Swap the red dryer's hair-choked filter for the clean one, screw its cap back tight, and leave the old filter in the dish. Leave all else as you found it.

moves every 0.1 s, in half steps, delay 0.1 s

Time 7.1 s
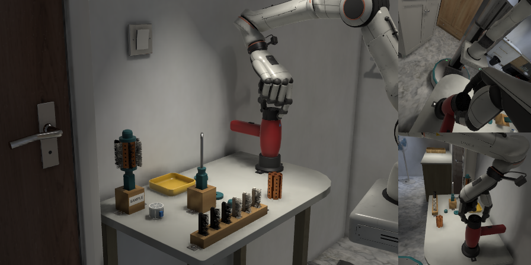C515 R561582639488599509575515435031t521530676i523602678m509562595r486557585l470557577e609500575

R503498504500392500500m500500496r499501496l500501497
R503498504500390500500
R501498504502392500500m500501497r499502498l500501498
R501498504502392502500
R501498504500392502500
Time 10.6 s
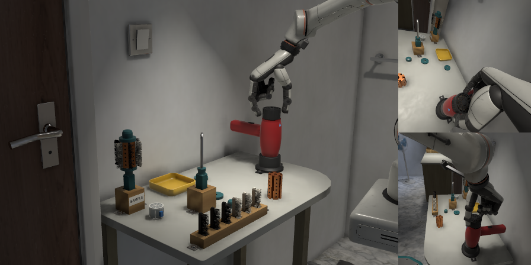C515 R560582639514599496404514524041t522523677i522609678m509562604r486558588l470555582e634487552

R502496502502562500500r500500503
R502498502504558499500r500500503
R502498500504556499500t500501500r500500503
R504498499502556500500r500499502
R504498501502556500500
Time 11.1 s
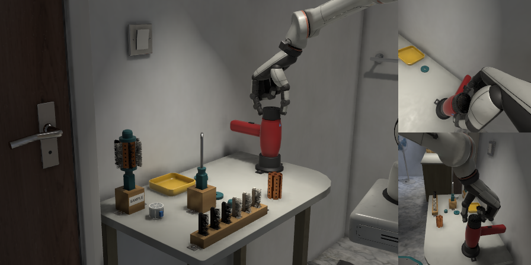C515 R560582639509599489432514572041t522523677i522609678m509562605r486558593l470555585e638486545

R502500502502556498500
R502498500502556498500
R502498500502554498500
R504498499502556498500
R504500501502568498500
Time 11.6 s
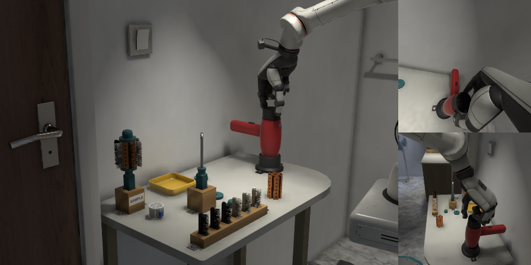C515 R560582639502599486479514597040t522524677i522609678m509562605r486557594l470555585e637486544

R504500501501576496500
R504500499499586496500
R504500499499598496500
R504502499499606496500
R504502497499610496500
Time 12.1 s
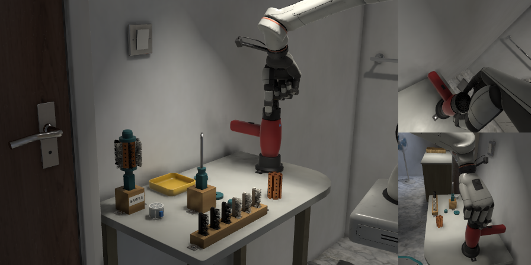C515 R561581640491599489556515581040t522524677i522609678m509562605r486557594l470555585e626488553

R503502495499612496500
R503502495500610498500
R503502495498610498500
R501502496496610499500
R499502496498610498500
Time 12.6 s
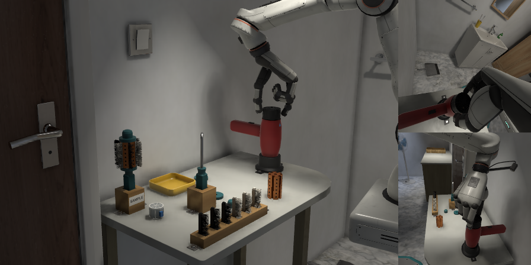C515 R561582639486599503598515490040t522524677i522609678m509562605r486557594l470555585e610496569

R499500496498610500500
R499500494498602500500t500505500i500495500
R501500496498582500500t500506500
R500500498498554502500i500495500
R502498498498526502500t499500500i500495500
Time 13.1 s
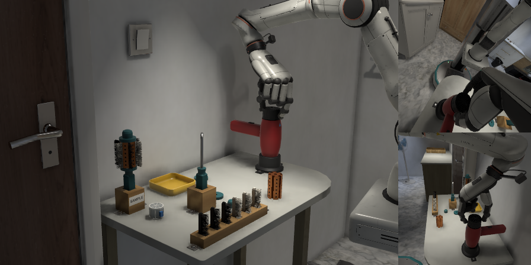C515 R561582639494599513554514417035t521527677i522605678m509562605r486557594l470555585e609501579

Rt500504499i500496499
Rt502520496i502482496m500500497r500501497l500501498
R502498500498490502500t504536491i504469491m500500495r500500496l501500496
R502498500500470502500t505543488i505462488r500500496l501500496
R504498499500444500500t504541488m500500495r500500496l501501496
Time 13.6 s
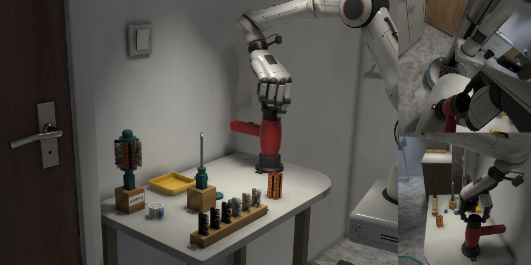C515 R561582639493599511553513416031t521530676i522602678m509562601r486557591l470556582e609501578

R506496501500416500500t504541488i504461488m500500496r500500496l501501496
R505496503500398500500i504462488m500500496r500500496
R505496503502390500500m500500496r500501496l500501497
R502496502502388500500m500500496r499501496l500501497
R502496502502388500500m500500496r499501496l500501497
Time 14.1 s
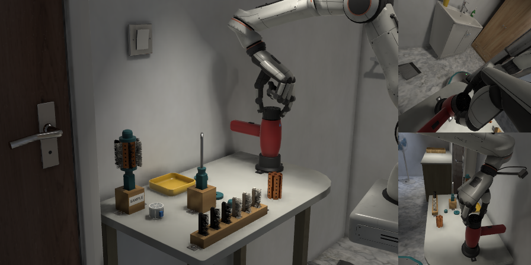C515 R561582639486599501598514487031t521530677i521602677m509562595r487557585l470557577e612495567

R501496504500388502500m500500496r499501497l500501497
R500496502500392502500
R498496502502392502500m500501497r500502498l500501498
R498496500501388504500
R498496500501394504500
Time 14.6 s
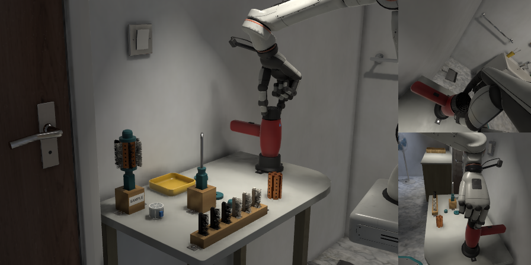C515 R561582640493599488559514580031t522530677i522602677m509562590r486559581l469559573e627488552

R498496498501406504500m500501500r499502499
R498496498501416504500
R498496498499426506500
R500496498499438506500
R500496498499444504500
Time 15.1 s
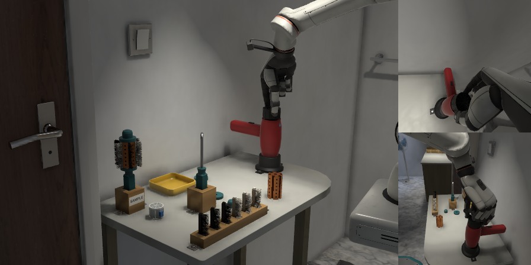C515 R561582640504599487480514597032t522530677i521602677m509564589r485561580l469559572e637486544

R499496496498444502500
R499496496496444503500
R500496498496446503500
R500496498496446503500
R499496496496446503500
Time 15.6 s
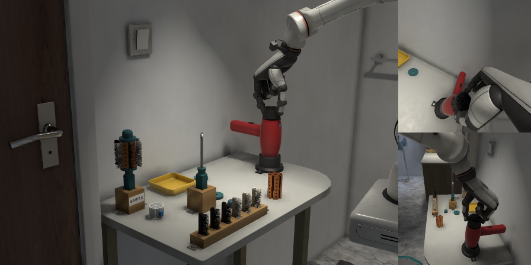C515 R560582640511599491433514573032t522530677i521602678m509564589r485561580l469559572e638486545

R499496496496444503500
R499496496496442501500
R499496496494440501500
R499496496494440501500t502529493i504472493
R499496496496444501500t501509499i501492499
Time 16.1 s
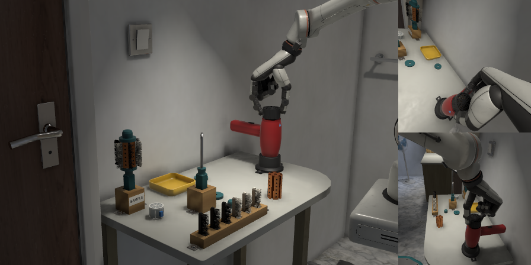C515 R560581640513599498404513525032t521530677i521602678m509564589r485561580l469559572e634487553

R499496496498452498500t501500500i500501500
R500496498498472498500t501499500i500502500
Rt501499500i500502500
Rt500499500i500502500
Rt500494499i500505500m500499503r500499502l500499502
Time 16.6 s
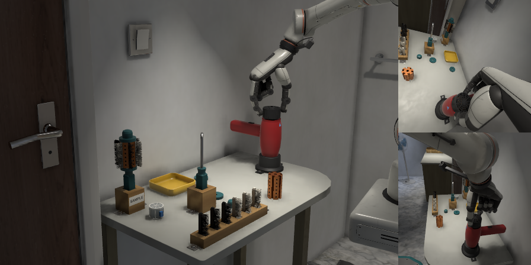C515 R560581639514599501401514497036t522527677i521605678m509564589r485561580l469559572e631488558

Ri500505500m500499508l501498505
Rt500497499i500502500m500497511r500497509l500498504
R502500500500516500500m500499510r500498506l501498507
R502500500500538500500t500502500m500500508r500499504
R502498500500552500500r500500503l501500504
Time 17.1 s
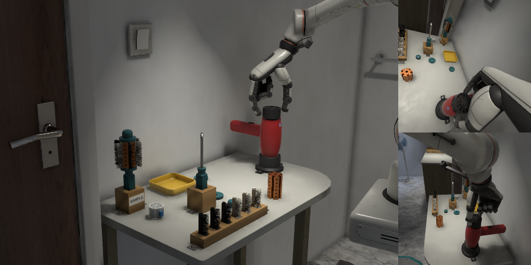C515 R560581640514599499401514506042t522522676i521609678m509561601r486558587l469556579e632488556

R502498500502558500500t500501501r500500503l501500502
R502498502502560500500m500500501l501500502
R502498502502562500500m500500501r500500503l500500502
R502498502504558499500r500500503l500500502
R502498500504556499500
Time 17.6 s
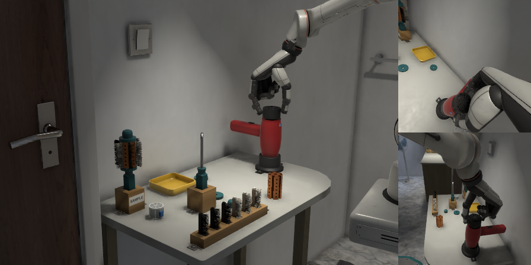C515 R560581640511599491420515558041t522523677i521609678m509562605r486558591l469556583e637486547

R504498499502556500500r500499502l501499501
R502498502502556500500
R502498502502556498500
R502498500502556498500
R504498499502556498500
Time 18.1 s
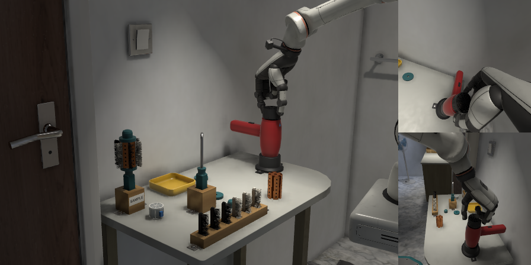C515 R560581640505599486460514591041t522523677i521609678m509562605r486557594l470555584e638486544

R504498499502558498500
R502498502502568498500
R504500499501578496500
R504500499499590496500
R504500499500600498500
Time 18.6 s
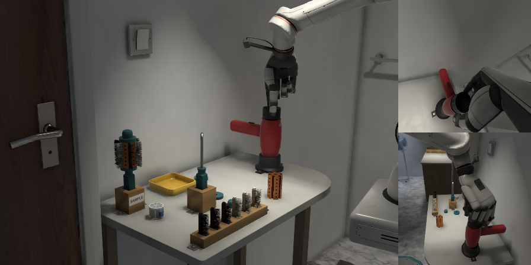C515 R561581639496599486525514596041t522523677i521609678m509562605r486557594l470555584e632487548

R504502499500608498500
R504502497499610496500
R503500495497610496500
R503500495497610496500
R503502495498612498500
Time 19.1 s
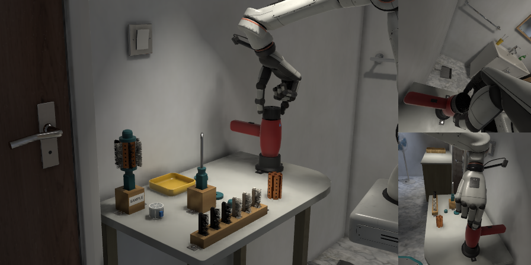C515 R561581639485599497595515528041t522523677i521609678m509562605r486557594l470555584e615493563

R501504496498610498500
R499502494498610498500
R499500496498610500500
R499500496498598500500t500506500i500495500
R502500498498576502500
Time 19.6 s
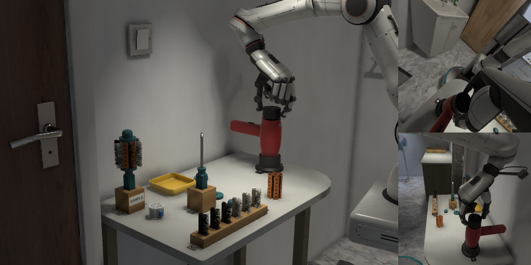C515 R561581639491599511571514432041t522524677i521609678m509562605r486557594l470555584e608501577

R500498498498548502500t500506500
R502496498498520502500t500501500i500495500
R502498498t501507499i501494499m500500499r500500499l500500499
Rt501515497i501487498m500500496r500500496l501501497
R502498500500488500500t502522495i502481496m500500495l501501496
